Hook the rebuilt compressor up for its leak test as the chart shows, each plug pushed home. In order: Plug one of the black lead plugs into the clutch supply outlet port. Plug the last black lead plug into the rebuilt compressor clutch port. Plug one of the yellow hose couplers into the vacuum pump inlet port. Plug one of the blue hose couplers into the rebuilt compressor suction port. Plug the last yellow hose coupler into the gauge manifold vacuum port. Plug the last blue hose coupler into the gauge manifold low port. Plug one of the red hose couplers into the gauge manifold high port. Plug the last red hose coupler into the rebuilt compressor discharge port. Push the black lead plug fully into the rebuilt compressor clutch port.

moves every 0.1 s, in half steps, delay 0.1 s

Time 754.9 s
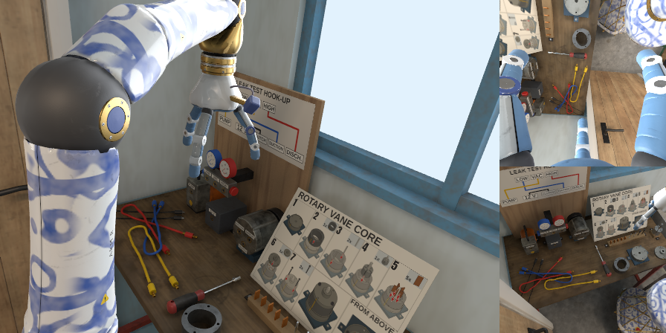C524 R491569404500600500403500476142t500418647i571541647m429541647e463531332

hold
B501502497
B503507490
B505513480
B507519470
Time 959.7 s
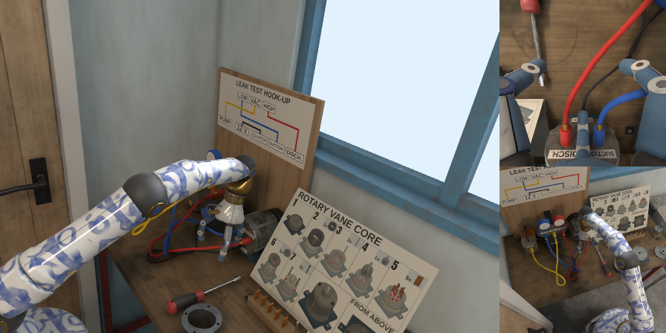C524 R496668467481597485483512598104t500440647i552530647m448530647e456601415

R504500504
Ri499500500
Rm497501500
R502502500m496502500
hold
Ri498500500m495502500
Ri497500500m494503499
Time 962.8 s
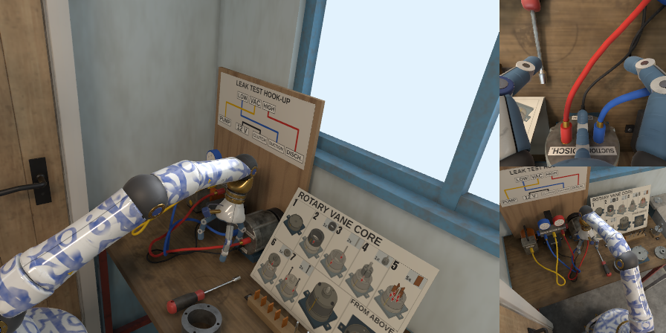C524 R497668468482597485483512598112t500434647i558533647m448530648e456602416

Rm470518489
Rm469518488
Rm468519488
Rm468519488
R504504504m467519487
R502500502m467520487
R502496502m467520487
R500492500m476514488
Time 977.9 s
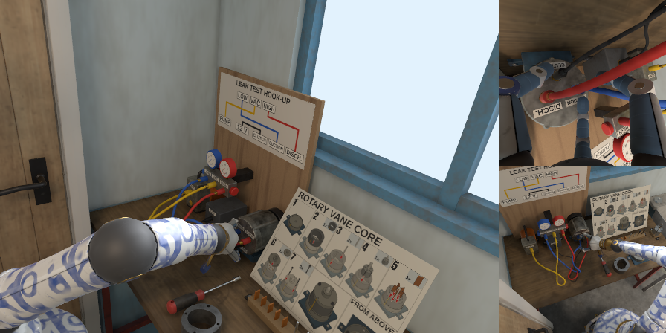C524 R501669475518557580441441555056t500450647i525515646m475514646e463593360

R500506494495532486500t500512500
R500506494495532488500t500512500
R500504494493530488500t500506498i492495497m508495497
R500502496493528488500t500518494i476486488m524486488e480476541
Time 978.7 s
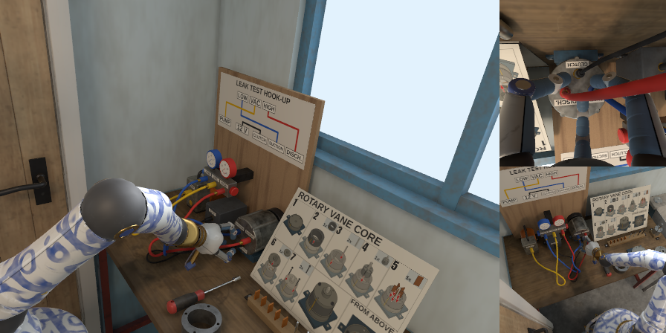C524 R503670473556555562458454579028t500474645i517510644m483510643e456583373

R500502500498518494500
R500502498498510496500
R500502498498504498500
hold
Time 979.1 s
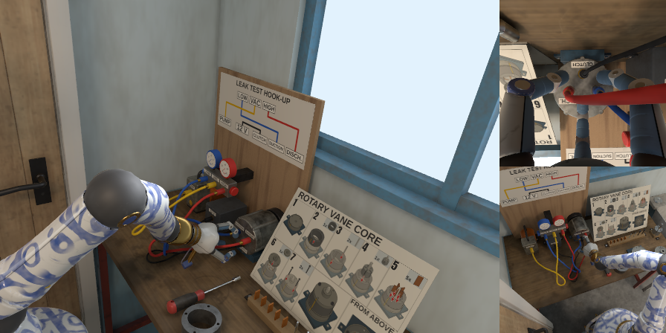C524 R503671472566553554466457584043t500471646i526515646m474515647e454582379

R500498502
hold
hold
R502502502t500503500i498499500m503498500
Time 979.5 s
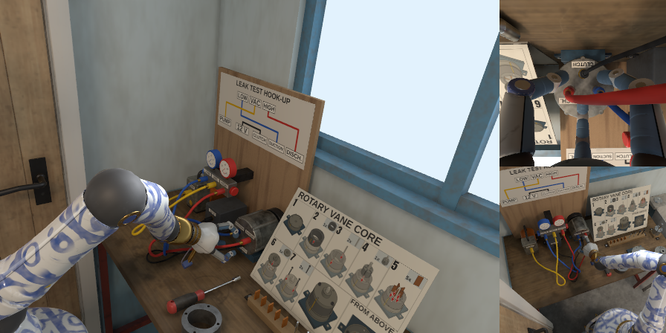C524 R503670472566553553466458584044t500470646i526515646m474515647e454582380

R504504506t500508500i493496500m508496500
R508508508t500512500i490494500m511494500
R511510509t500512500i490494500m511494500
R511508509t500503500i497498500m502498499
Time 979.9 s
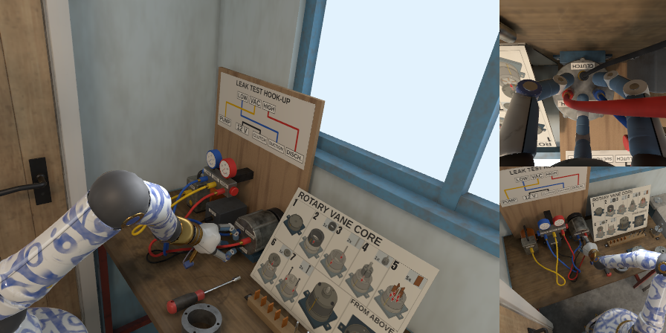C524 R504672474566553553466458584025t500480647i519511647m482510647e455583380

R508508508t500509496i488493494m513492493
R506506506t500502500i498499500m503498500
R504504504t500502501i498499501
R502502502t500501500i498499500m501499500
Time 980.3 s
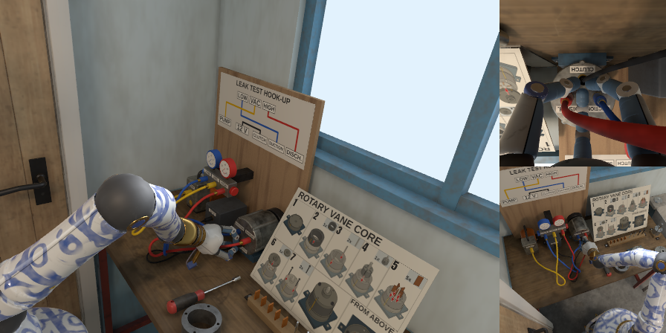C524 R506673475566553553466458584008t500488645i511506644m491505644e457586382

R502500502t500516492i481489488m519489487
Rt500525484i470483476m530483475
Rt500516490i479487484m520489485
Rt500510495i486491491m511494493
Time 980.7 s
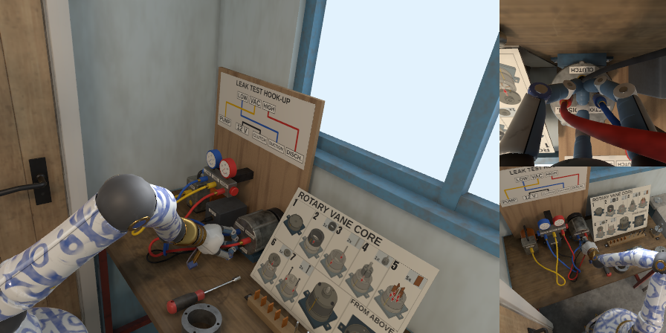C524 R506673476566553553466458584000t500492644i507505644m497502642e457586382

Rt500504498i492495496m504497498
Ri493495496
Rt500504498i494496496m504498498
Rt500503499i495497497m502499499
Rt500502500i497497499m501499500
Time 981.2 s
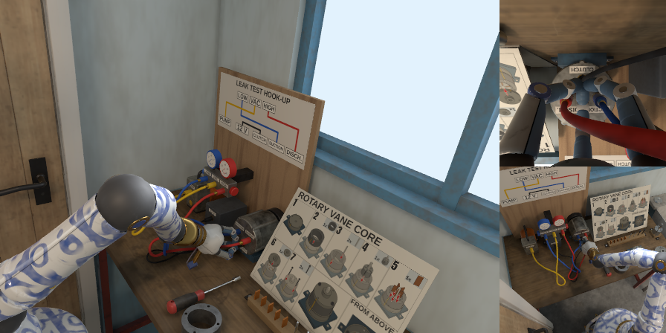C524 R506673476566553553466458584000t500491644i508505644m496503643e457586382

Rt500501500i498498499m499500500
R502500500t500500501i499499500m499501501
R504500502t500499500i500499500m498501501
R506502504t500499500i501500500
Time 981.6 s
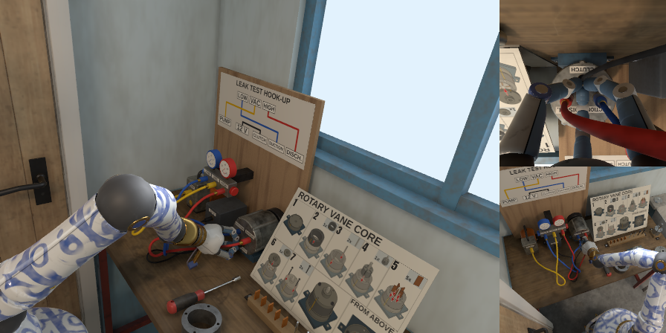C524 R506673476566553553466458584002t500490646i508505645m494504644e457586382

Ri501500500m498501501
R506500504t500499500i501501501
R508500504m498501501
R508500504t500499501
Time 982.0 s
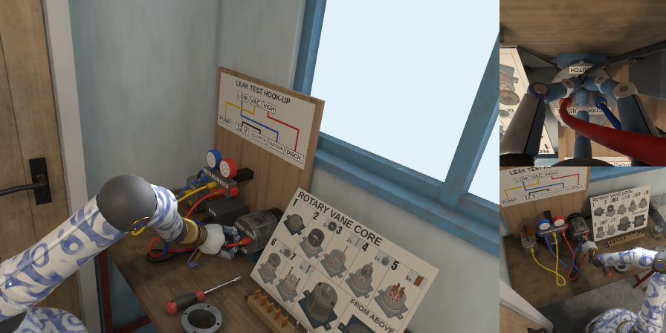C524 R507674476566553553466458584005t500489645i510505645m492505645e458586383

R508502504
R506500504t500500501i498499499m501500500
hold
Ri498500499m500500501
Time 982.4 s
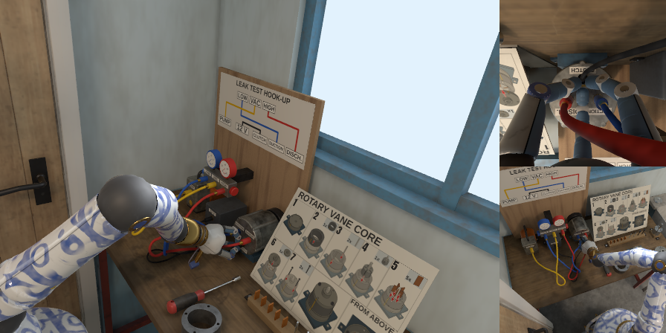C524 R507674476566553553466458584006t500489646i511506646m491505645e458586383

Rt500499500m499500500
Ri499500500
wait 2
R500502500t500502500i495498498m503499499
R496502496t500503499m504498498
R496504496e506506492
R496506496t500501500i497497499m501500500e508508494
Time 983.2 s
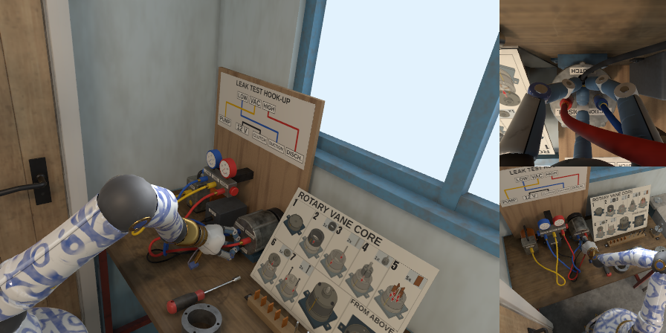C524 R507674476566553553466458584003t500490645i510506646m494504644e458586383

R498506498t500500501i499499500m499500501
R500504500t500499501i500499500m498501501
R504502504m499500501
R506502506
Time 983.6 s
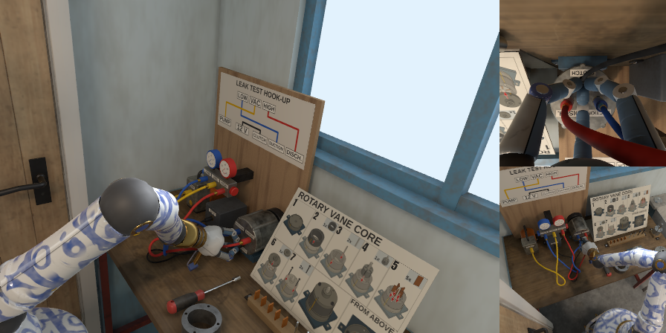C524 R507675476566553553466458584003t500491646i509506646m493505645e459587382

R508500506
R508498506
R508498506
R510498505i499500500m499500500
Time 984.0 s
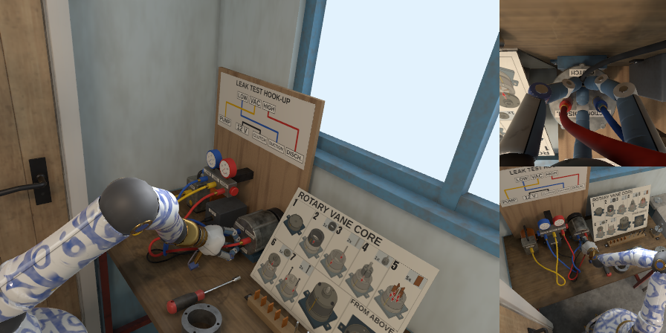C524 R507675476566553553466458584005t500490646i510505646m492504646e459587383

R512498507
R513500509
hold
hold
hold
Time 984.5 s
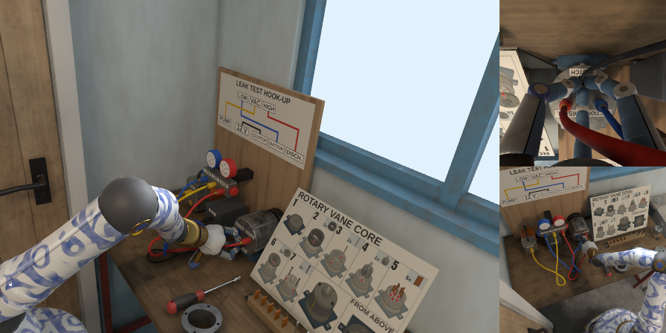C524 R507674476566554553467458584006t500489646i511505646m491504646e458587383

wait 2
R510500507
R508498506
hold
R508498506
R508496508
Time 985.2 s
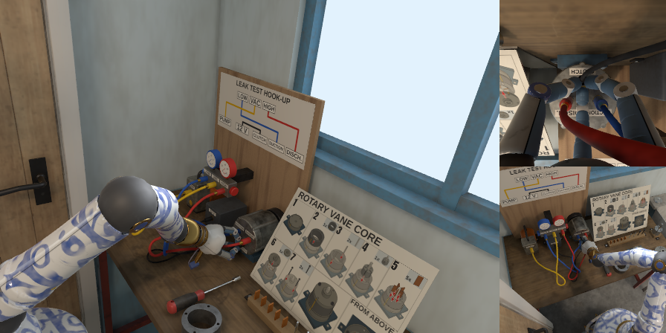C524 R507674476566554553467458584006t500489646i511505646m491504646e458587383

hold
R510498507
hold
R510500507
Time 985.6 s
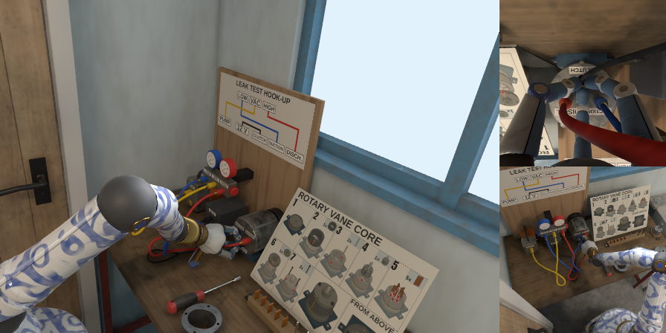C524 R507674476566554553467458584006t500489646i511505646m491504646e458587383

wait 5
R510500507
R513500509
hold
R515502511
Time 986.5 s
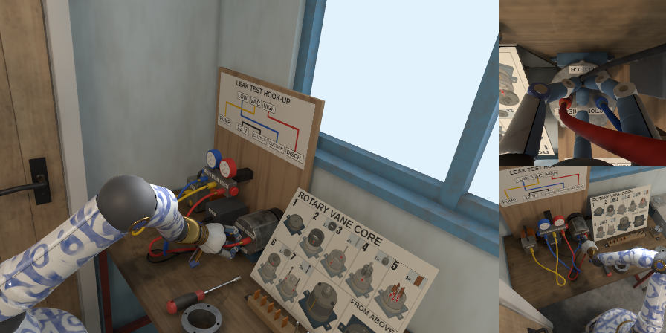C524 R508673477566554553467458584006t500489646i511505646m491504646e458587383

hold
R515502511
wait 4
R504502504i499500500
R496502496i499500500
R496502494t500499500i501500500m499501500
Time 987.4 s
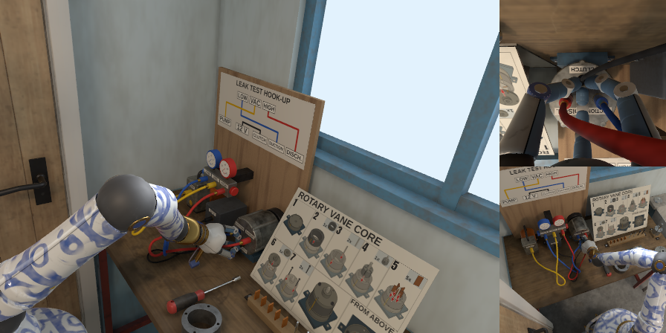C524 R507673476566554553467458584006t500489646i511505646m491504646e457586383

R498502498t500498500i502500500m498501500
R500502500t500497500i503501500m497502500
R502500502t500496500i504501500m497502500
R506500506t500493500i505503500m494504500e508508500
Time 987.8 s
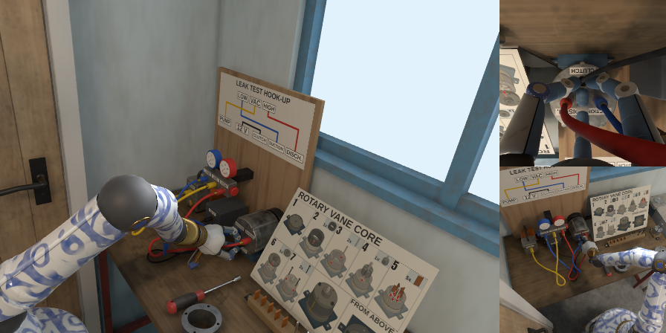C524 R507674476566553553466458584009t500488646i513506646m490505646e458586383

R510500507i503503500
R512500507m496503501
R508500508t500499501
hold
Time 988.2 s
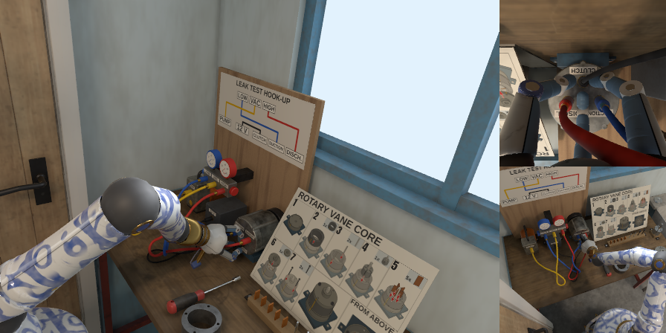C524 R509674477566553553466458584021t500481646i516509646m484509646e459588383

Rm499500500
hold
hold
Rt500505500i496498500m504498500
R500498502
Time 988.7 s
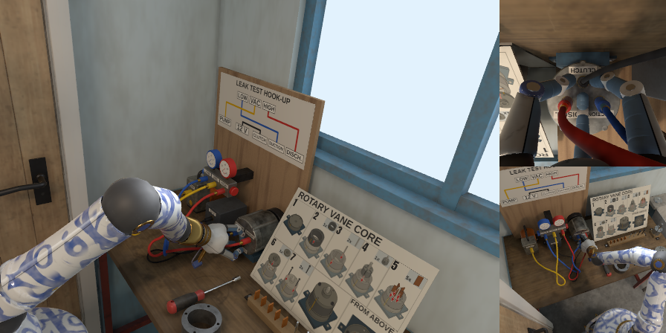C524 R509674478566553553466458584022t500481647i516510646m483510646e459588383

Rm504498500
Rt500504498i496498498m504498498
R500500500t500509495i490494494m509495494
Rt500512493i486492491m512493492
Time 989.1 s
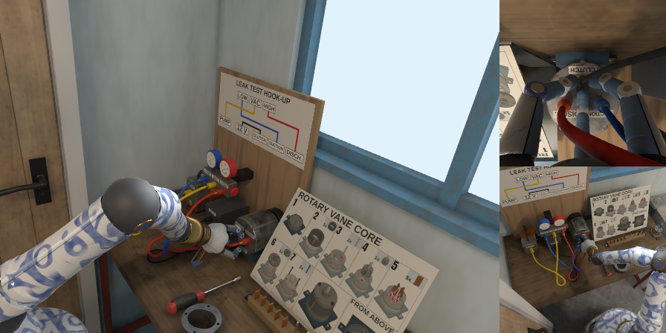C524 R509674478566553553466458584014t500485647i514508646m489507645e459588384

Ri487491492m510494494
Ri487490492
Rm505497497
hold
Rt500507497i493493496m501500500
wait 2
Ri492492495
hold
Rt500508496i492491494m502499498
Rm503499498
Ri491491494
R498500498
Rt500509495i491490494
R496500498t500510495i490490493m504498497
R496500496t500511494i489488492m506497496
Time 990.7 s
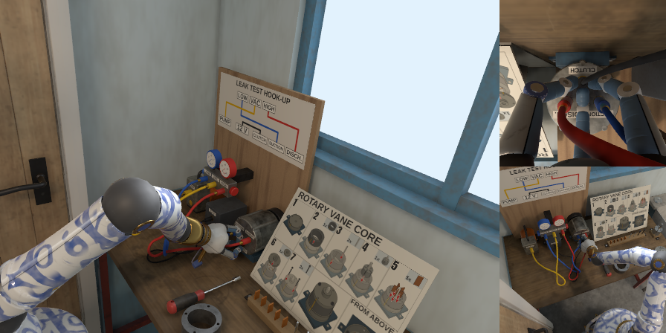C524 R509674478566553553466458584008t500486646i513508645m494503642e459588384

hold
Rt500511495
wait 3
R500500500t500514493i485485489m509495494
R502500502t500514492i484485488m510494493
R504502504
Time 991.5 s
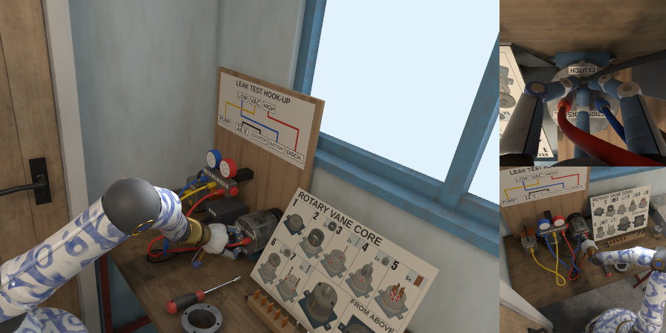C524 R509674478566553553466458584007t500486646i512508645m495503641e459588384

R506502504i485485488
hold
hold
hold
